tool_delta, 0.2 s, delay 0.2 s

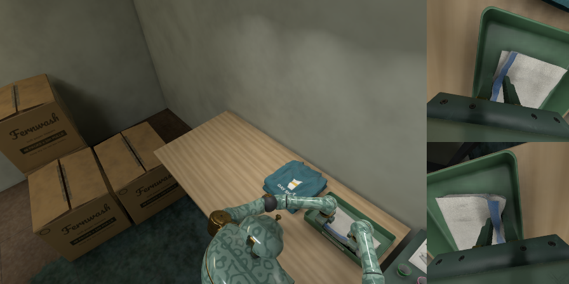R 527 1381 611, 8 99 7, -80 10 -59, 22. L 422 1383 755, 8 99 7, 81 -10 58, 22. Base. Camera 1428, -10 67 74, 99 14 0

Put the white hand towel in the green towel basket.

R500503476500500500499 L500496475501500500500
